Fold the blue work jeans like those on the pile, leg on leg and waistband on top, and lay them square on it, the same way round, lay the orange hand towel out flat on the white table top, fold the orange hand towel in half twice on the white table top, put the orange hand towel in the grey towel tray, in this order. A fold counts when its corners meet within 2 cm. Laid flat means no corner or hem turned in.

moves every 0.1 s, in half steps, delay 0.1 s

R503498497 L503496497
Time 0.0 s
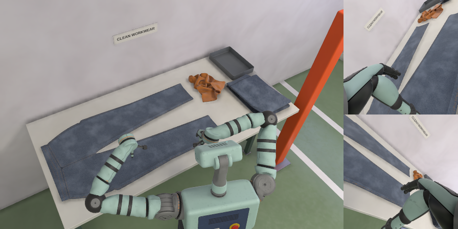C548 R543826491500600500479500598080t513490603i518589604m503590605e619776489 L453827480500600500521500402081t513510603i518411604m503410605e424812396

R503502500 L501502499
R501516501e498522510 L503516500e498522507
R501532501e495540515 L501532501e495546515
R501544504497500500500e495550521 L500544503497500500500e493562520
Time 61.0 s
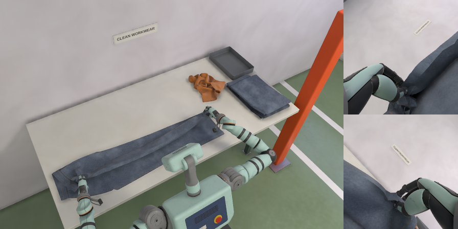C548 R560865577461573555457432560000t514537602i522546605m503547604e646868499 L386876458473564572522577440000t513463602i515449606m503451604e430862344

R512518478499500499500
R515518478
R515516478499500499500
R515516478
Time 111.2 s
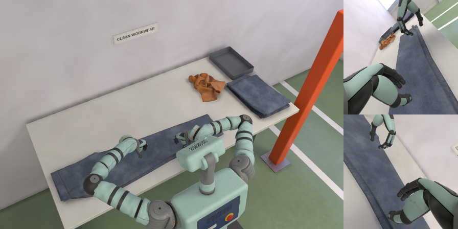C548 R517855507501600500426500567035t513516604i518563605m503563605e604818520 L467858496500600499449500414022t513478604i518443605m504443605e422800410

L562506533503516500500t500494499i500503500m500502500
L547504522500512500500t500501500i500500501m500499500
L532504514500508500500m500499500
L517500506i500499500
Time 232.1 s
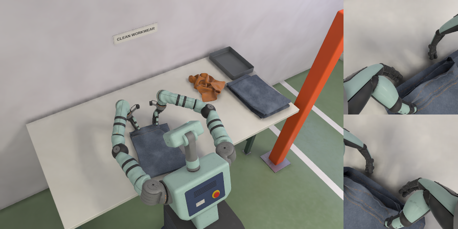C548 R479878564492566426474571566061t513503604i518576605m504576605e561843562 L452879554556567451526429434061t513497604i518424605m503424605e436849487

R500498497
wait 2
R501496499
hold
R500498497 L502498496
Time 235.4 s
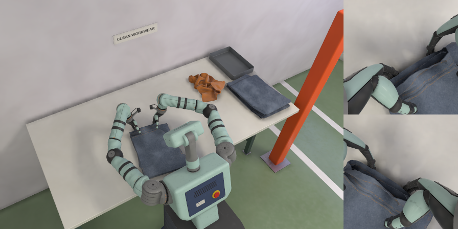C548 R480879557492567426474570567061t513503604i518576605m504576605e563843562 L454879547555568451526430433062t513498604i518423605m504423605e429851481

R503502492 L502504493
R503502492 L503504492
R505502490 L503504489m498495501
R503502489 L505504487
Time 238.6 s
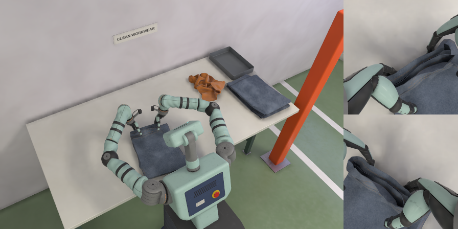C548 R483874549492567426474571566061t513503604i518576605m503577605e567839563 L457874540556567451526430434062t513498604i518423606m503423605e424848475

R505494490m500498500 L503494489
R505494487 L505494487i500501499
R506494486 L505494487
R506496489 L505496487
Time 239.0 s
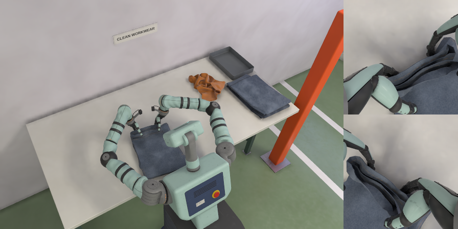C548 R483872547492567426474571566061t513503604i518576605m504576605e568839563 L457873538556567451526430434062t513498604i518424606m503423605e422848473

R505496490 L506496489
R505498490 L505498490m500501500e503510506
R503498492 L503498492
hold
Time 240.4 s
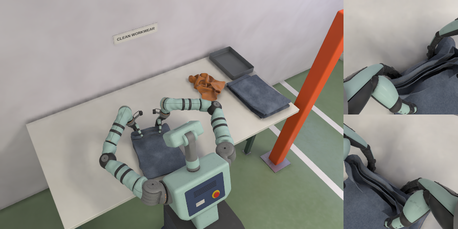C548 R485873545490572431472564571061t513503604i518576605m503576606e570838563 L458872535556567451526430434062t513498604i518423605m504424604e421848472

R505502490524500508500
R505502490524500508500 Lm500500501
R503502492521500508500i499499500e504510502 Li500501500
R503504492521500508500t500501500e501512501
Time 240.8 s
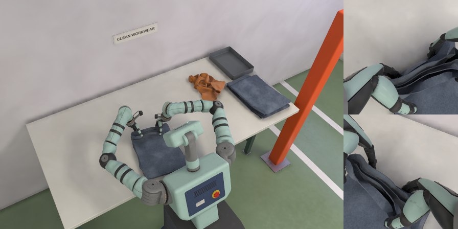C548 R485874544485582445468549581061t513502604i518577605m504576605e572837563 L458872535556567451526430434062t513498604i518423606m504424605e421849472

R505504493522500510500i500498500
R505504493522500510500i500499500 Li500501500
R502504493520500507500t500506500i500496500m500498500
R502502493515500505500t500508500i500495500m500497500
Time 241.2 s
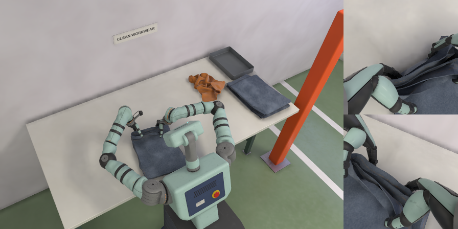C548 R485876543479589460465532588060t513503604i518576605m504576605e574838563 L458872535556567451526430434062t513498604i518423606m504424605e421849472

R503502494513500505500m500496500 Li500501499
R502500496508500503500i500496500m500496500
R502498496504500502500m500496500
Ri500497500
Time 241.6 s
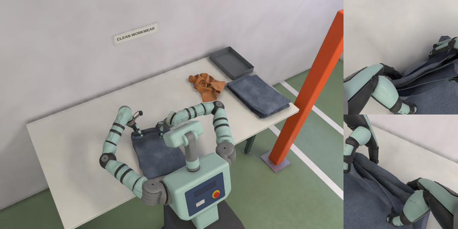C548 R485877543476592469464522591050t513510604i518572605m504573605e573838563 L458872535556567451526430434061t513498604i518424605m504424605e421849472

hold
R501498499
Rm500498500 Li500500501m499499500
Rt500499500
hold
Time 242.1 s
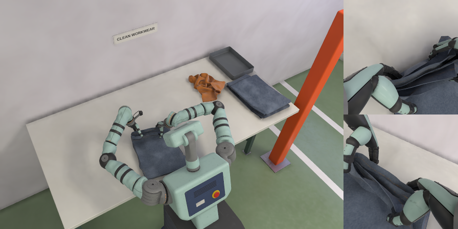C548 R485877543475592469464521591048t513510604i518571605m504571605e573838563 L458872535556567451526430434062t513498604i518423605m503423605e421849472

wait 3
R503494494t500499500i500499500
R503494492t500498500i500500501m500500501 Lm500501499
R503494489t500492500i500506500m500506500
R505494487t500497500i500502500m500502500
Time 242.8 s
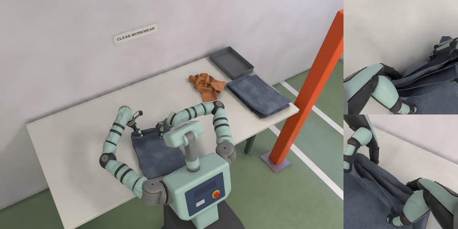C548 R485876542475592469464521591050t512509604i518571605m504572605e573838563 L458872535556567451526430434062t513498604i518424606m503423605e421849472

R505496487506502503500t500493500i500506500m500506500 Li500500499m501500500
R505500487513500505500t500490500i500511500m499511500
R505504490515500505500t500488499i500514498m499515499
R503506492518500505500t500491499i500511497m499512498 Lm500500501
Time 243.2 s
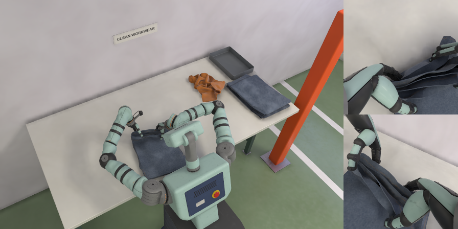C548 R486876540473593474464516592067t512501605i518581606m504581605e573837563 L458872535556567451526430434061t513498604i518424605m504424605e421849472

R502506493520500507500m500507499
R503504494517500506500m500500501
R503500497510500505500m500496501
Ri500503499m500495501 Li500500501
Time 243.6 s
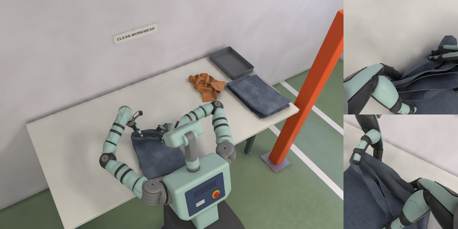C548 R486878539469594487464501593080t512492604i518589604m503592604e572837563 L458872535556567451526430434062t513498604i518423605m504423605e421849472

R501498499i500502499
Li500501501
Ri500498500m500498500
Ri500497501
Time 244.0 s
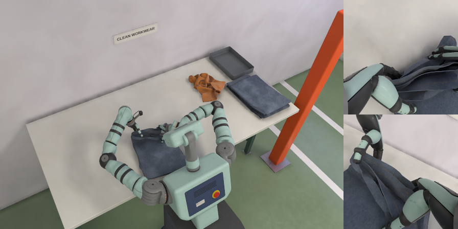C548 R487878540468594488464500593080t512491604i518590604m503588605e572837563 L458872535556567451526430434062t513498604i518423606m504423605e421849472

hold
Ri500498501
Rm501498500
hold
Ri500499501
Rt500502501i500498501m500497501
Ri500496501 Li500501499
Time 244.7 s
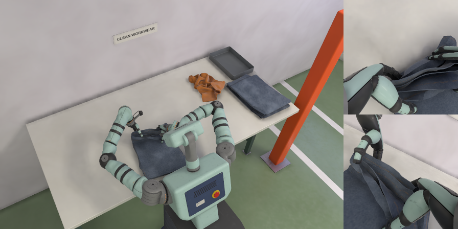C548 R486878540468594488464500593080t512491604i518588605m504586605e572837563 L458872535556567451526430434062t513498604i518424606m504423605e421849472

R500496500499500499500t500503501i500497501
R500496503t500503501i500497501m499500500
R500496503497500500500t500506501i500499500m500499499 Lm499501500
R500496503496500498500t500509502i500496501m500498500
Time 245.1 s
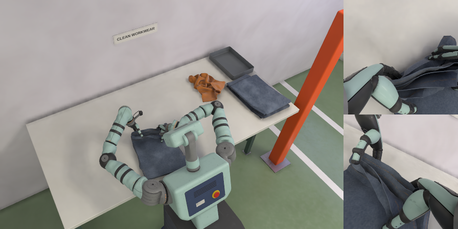C548 R486878540469594487464501593078t512494605i518585606m504585606e572837563 L458872535556567451526430434061t513498604i518424605m504424605e421849472

R500496503496500498500t501511502i500495501m500497500
R499496501i500496501m500497500
R497496503497500500500t500506500 Li500500501
R498496504t500503500
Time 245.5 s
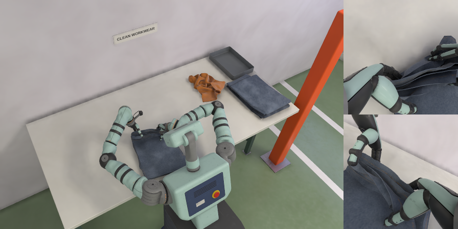C548 R486878541470594484464504593062t513505607i518578607m504582605e572838563 L458872535556567451526430434061t513498604i518424605m503424605e421849472

R500496503499500499500 Lm500500499
R500496503496500498500t500501500i500499500m500498501
R500496503 Lm501500500
R500496503496500498500m500499500 Lm501500500
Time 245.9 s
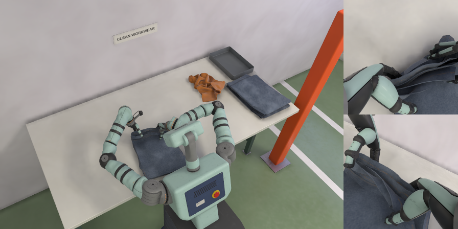C548 R485878542470594482464507593059t513507607i518578607m504581606e573838563 L458872535556567451526430434061t513498604i518424606m503424605e421849472

R499494501494500497500
R498494504493500498500i500501499
R498496504493500498500t500501500
R500496503493500498500m500499500
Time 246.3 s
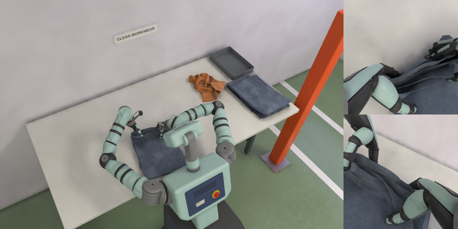C548 R485877544472593477464512593057t513508607i517575608m504580605e573838563 L458872535556567451526430434062t513498604i518424606m504423605e421849472

R500496503493500498500 Lm500500501
R498496504493500495500
R498496504493500495500
R498496504492500497500
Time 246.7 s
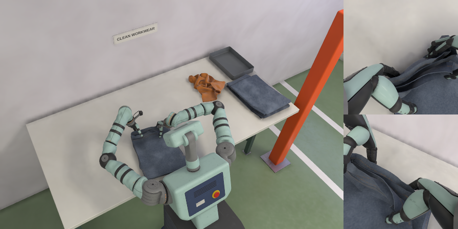C548 R484877545475593472464518592056t513508607i517574608m504579605e573838563 L458872535556567451526430434062t513498604i518423606m504423606e421849472

R498496504487500495500 Li500500499
R498496504485500495500 Lm499501500
R500494506485500495500
R498496507485500495500 Li500501500
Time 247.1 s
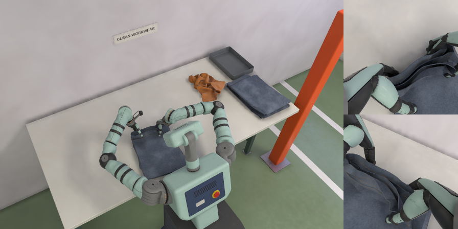C548 R484877546478590463465528589055t513508607i517574608m504579605e573838563 L458872535556567451526430434062t513498604i518423605m503423606e421849472

R497496506485500495500
R498498504486500494500
R500498506486500494500 Lm500500499
R500498506483500494500
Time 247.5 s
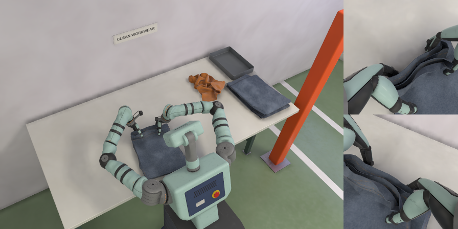C548 R483877547482586452467540585055t513508607i517574608m504579605e572839563 L458872535556567451526430434062t513498604i518423605m503424606e421849472

R498498504483500494500 Li500502501
R498498504489500497500
hold
Lm501501500
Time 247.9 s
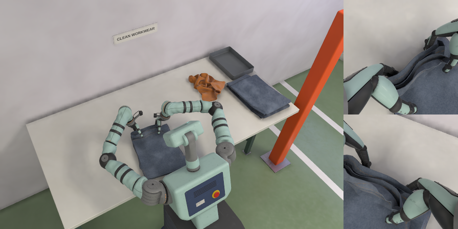C548 R483877548485581444468550581055t513508607i517574608m504579605e571839563 L458872535556567451526430434062t513498604i518423605m503423605e421849472

hold
Lm500500501
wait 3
Rt500492498i500509497m500495500
Ri500508497
Rt500494498i500507498m500495500
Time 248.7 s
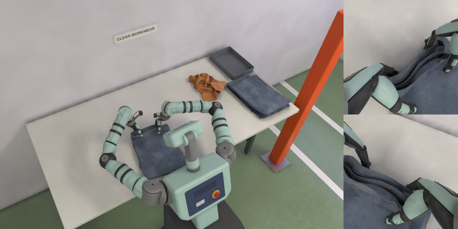C548 R483877548485582444468550581059t513505606i517577608m504577605e571839563 L458872535556567451526430434062t513498604i518424606m503423606e421849472

Rt500500499i500505498m500495500
Rt500503500m500495500 Lm500500499
Rt500505500i500505498m500495500
Rt500505500i501508498m500495500
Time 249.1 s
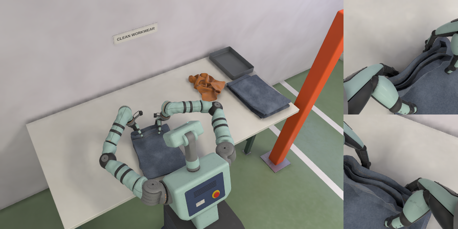C548 R483877548485582444468550581059t513504605i517579607m504572606e571839563 L458872535556567451526430434062t513498604i518424606m503423605e421849472

Rm500495500
Rt500504500m500495500
Rt500504500i500503499m500495500 Li499501499
Rt500504500m500494500
